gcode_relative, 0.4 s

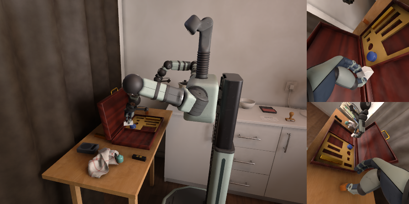R 405 -316 165, 0 0 -100, 58 82 0, 40, tips 13 13 104, 20 65 106, 5 66 105, -8 34 55. L 479 25 97, 16 11 -98, -53 85 1, 14, tips 12 -25 104, 20 -50 106, 5 -51 105, -8 -36 46. Base. Camera 52 1067 637, 23 -91 -34, -97 -25 1

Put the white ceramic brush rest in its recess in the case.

T2 G91 G1 X-1.7 Y-96.1 Z-0.3 A0.2 B0.3 C-12.2 S0.4
